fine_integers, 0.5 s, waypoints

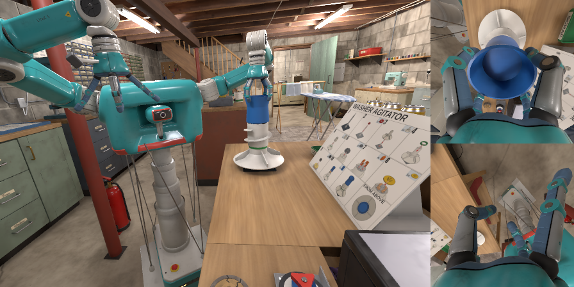R 437 -132 336, 1 0 -100, -100 4 -1, 31, tips 0 -22 124, 92 0 113, 0 22 123, -95 0 110. L 322 380 302, 1 -1 -100, -31 95 -1, 94, tips 0 54 124, 53 0 123, 0 -53 123, -53 0 123. Base. Camera 1003 -114 380, -88 37 -30, 41 91 -8
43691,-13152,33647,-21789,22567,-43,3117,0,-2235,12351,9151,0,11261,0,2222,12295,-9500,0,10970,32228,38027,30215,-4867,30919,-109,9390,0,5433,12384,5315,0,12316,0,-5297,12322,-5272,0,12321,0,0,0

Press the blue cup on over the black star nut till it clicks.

43698,-13160,33645,-21787,22568,-42,3116,0,-2232,12355,9596,0,10850,0,2233,12291,-9636,0,10895,32207,38053,29667,-4866,30926,-105,7922,0,2834,12084,814,300,11116,0,-802,11219,-773,300,11121,17,-2,1
